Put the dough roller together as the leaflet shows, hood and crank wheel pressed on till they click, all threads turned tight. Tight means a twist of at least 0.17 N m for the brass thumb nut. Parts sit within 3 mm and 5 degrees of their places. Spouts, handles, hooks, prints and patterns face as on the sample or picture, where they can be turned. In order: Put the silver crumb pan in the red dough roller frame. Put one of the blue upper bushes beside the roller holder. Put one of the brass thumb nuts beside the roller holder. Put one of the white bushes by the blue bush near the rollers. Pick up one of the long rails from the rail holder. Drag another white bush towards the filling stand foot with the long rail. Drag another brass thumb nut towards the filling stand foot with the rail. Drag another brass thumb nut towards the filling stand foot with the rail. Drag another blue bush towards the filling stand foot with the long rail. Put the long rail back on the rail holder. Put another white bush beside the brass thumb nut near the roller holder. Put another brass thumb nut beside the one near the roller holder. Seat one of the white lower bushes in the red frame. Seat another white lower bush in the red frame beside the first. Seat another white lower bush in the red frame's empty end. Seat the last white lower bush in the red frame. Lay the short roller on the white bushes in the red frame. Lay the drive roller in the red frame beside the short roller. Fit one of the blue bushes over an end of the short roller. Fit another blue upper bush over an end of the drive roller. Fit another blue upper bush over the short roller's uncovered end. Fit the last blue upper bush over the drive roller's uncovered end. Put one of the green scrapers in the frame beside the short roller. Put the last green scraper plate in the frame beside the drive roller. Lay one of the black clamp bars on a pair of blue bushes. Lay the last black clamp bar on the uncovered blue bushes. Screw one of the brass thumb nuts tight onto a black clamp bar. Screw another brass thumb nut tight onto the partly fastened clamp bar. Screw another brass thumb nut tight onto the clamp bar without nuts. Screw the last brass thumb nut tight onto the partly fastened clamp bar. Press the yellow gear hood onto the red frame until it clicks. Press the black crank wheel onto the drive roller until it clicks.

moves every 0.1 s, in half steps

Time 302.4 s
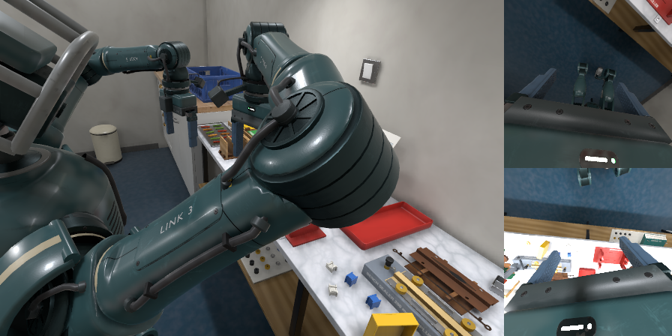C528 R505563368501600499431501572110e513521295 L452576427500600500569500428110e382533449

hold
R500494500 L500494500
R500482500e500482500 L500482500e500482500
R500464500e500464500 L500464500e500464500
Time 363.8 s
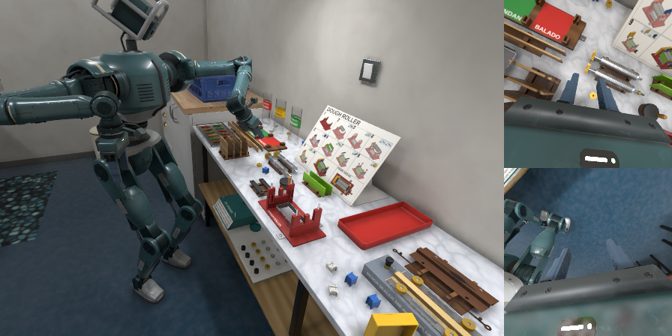C528 R404608428500600500512500401066e331555408 L513615545549578540561502421034e489548594

L521500631500512500500
L521500631498512502500
L523500631498512502500
L521500631500512500500
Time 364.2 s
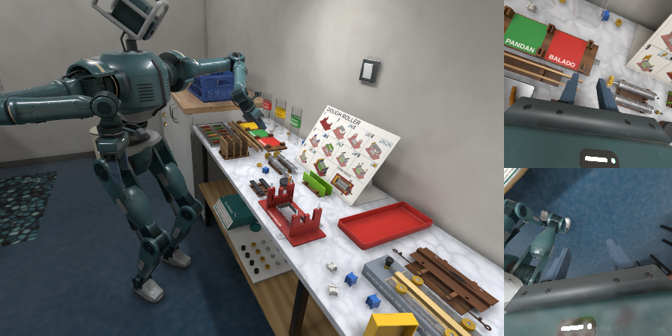C528 R404608428500600500512500401066e331555408 L517615572552579533553501415034e478548624

L521500631500512500500
L521500631500512500500
L520500633500512500500
L520500633500514500500
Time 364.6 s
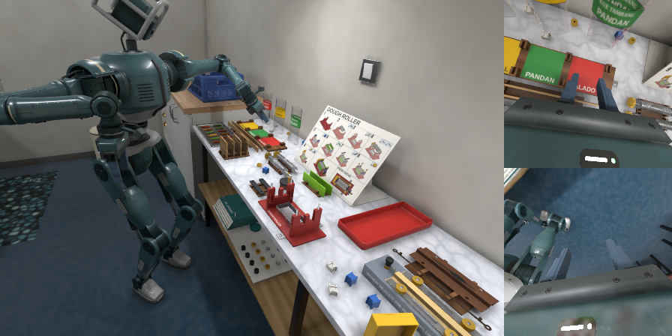C528 R404608428500600500512500401066e331555408 L521615599555579528545501411034e455554647

L520500633500514500500
L520498633500512498500
L519504629502512498500e413530527
L518514620502512500500e432524517
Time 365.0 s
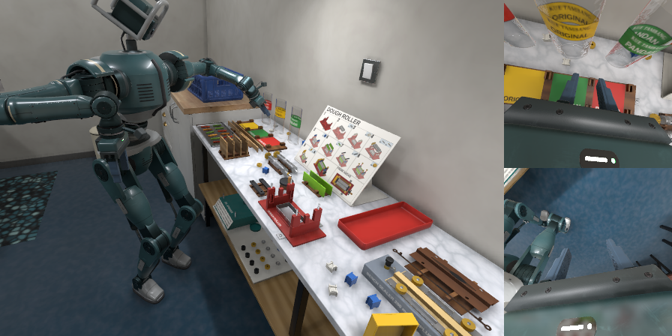C528 R403608428500600500512500401066e331556408 L525616627557579522536500407034e433561657

L516534600500510500500e455516509
L511558571500508500500
L506576543
L504582521
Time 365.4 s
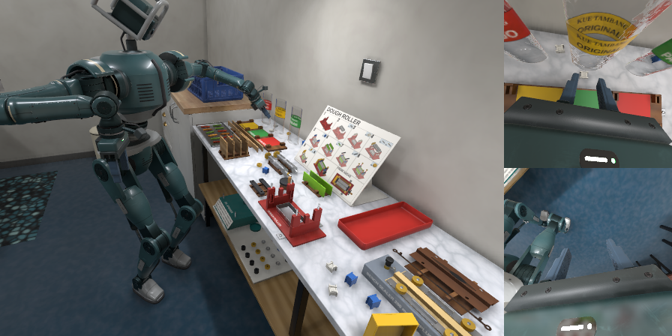C528 R404608428500600500512500401066e331556408 L528627643558579519530500405034e428563658

L502570504
L500550498
L498528498
L498512500
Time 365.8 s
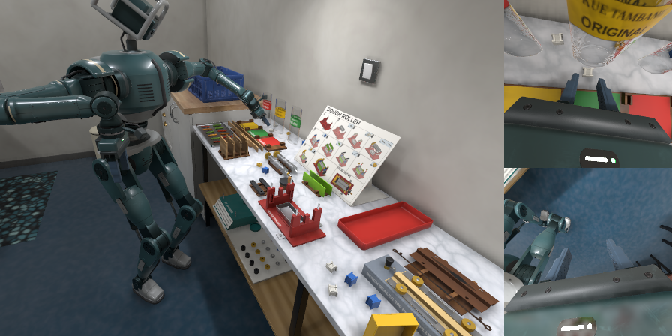C528 R404608428500600500512500401066e331556408 L528638644558579519531500405034e433561657

hold
hold
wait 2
L504508500e512494497
L510516503500502500500e519488496
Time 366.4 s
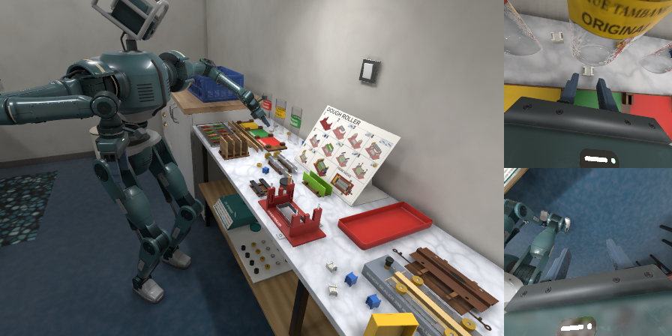C528 R403608428500600500512500401066e331556408 L528639644558579519531500405034e434561657

L516524506e529484493
L517530506e537490488
L520530504500502498500e537494488
L519528506e535496488
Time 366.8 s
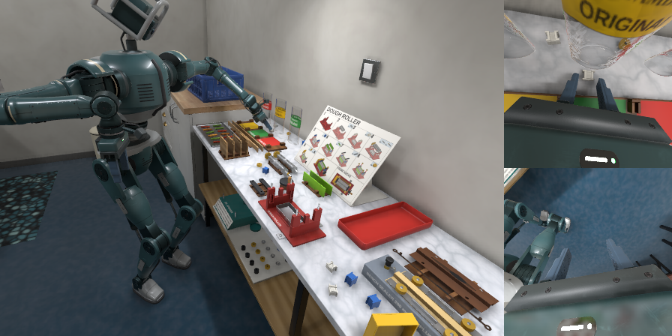C528 R404608428500600500512500401066e331556408 L532645645559579518529500404034e441558655

L517524506500500500500
L514518503
hold
L502502500
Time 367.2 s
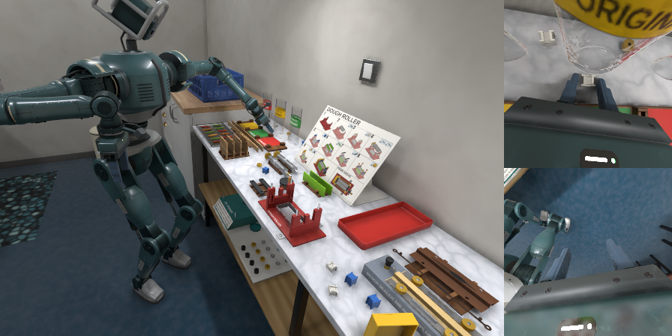C528 R404608428500600500512500401066e331555408 L534648646559579518529500404034e446558652

L500500500
L500500500500500500466
hold
hold
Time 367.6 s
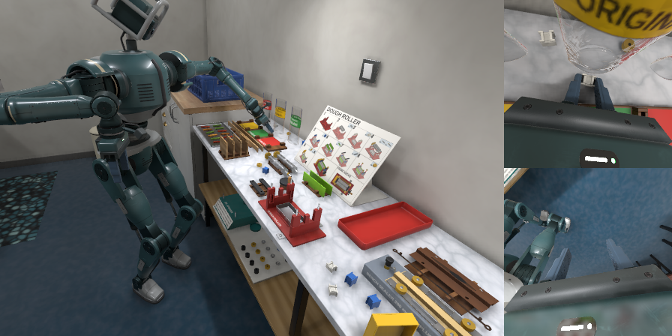C528 R404608428500600500512500401066e331555408 L534648646559579518529500404025e446558652

hold
hold
hold
L498488500
L492474497
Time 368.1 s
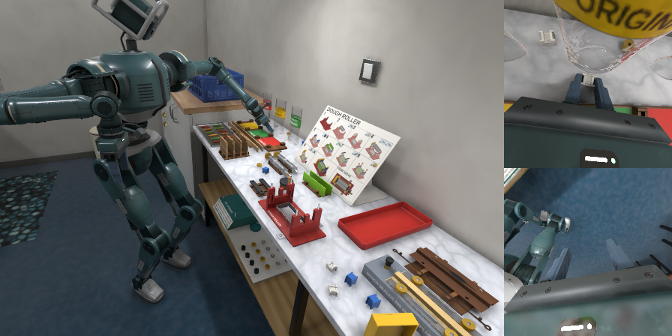C528 R404608428500600500512500401066e331555408 L534648646559579518529500404024e445558653

L479456494
L465444490
L455436485
L450432481
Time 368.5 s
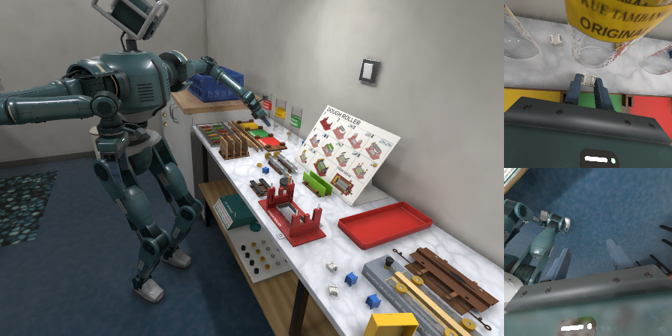C528 R404608428500600500512500401066e331555408 L528637644559579518529500404024e434558657

L450432481
L454434481
L469442487
L483452490
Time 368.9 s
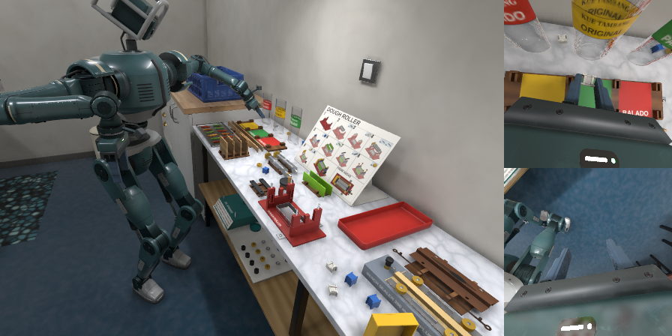C528 R403608428500600500512500401066e331555408 L519623640559579518529500404024e421557659

L493462485
L497468472
L496478441
L493486409
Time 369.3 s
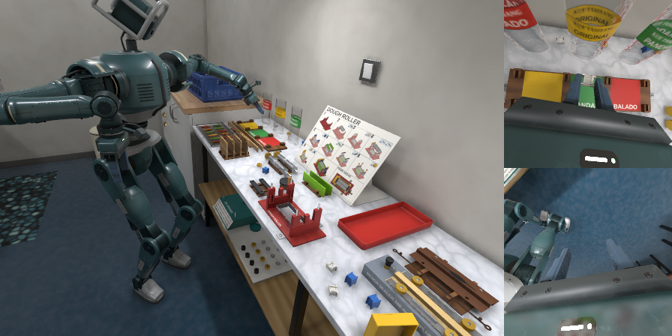C528 R404608428500600500512500401066e331555408 L517616633559579518529500404024e421556659

L492492385
L491498370
L490500364
L490502366
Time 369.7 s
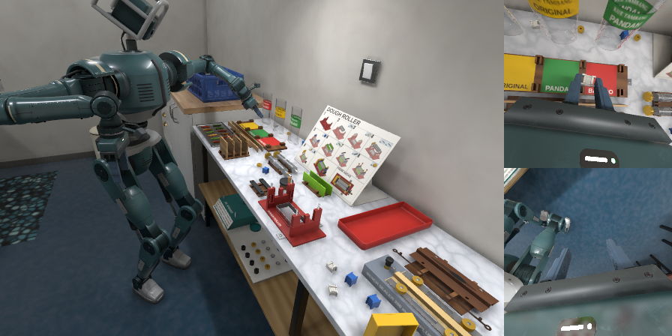C528 R404608428500600500512500401066e331555408 L515615607559578519529500404024e439556655

L490502366
L488500364e624502428
Re500500500 L488500366e620496412
L490500366e616496393
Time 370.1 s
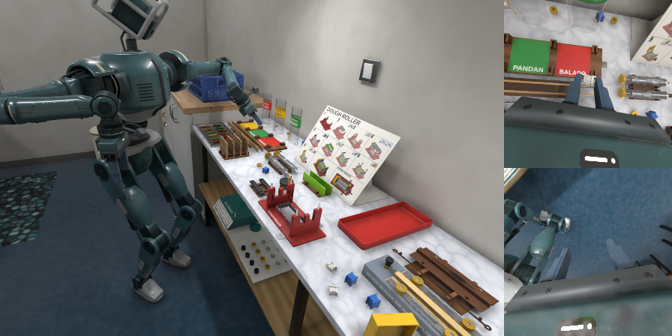C528 R404608428500600500512500401066e331555408 L513615579559578519529500404024e464556640

L490502366498502502500e603498380
L488500364e588502372
L488500364
L486500364
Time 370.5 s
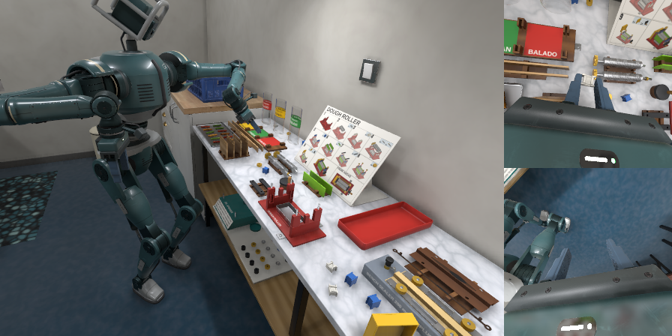C528 R404608428500600500512500401066e331556408 L511615551559579518529500404024e483556614

L488500364500500500500
L488502366
L489514376
L489530392
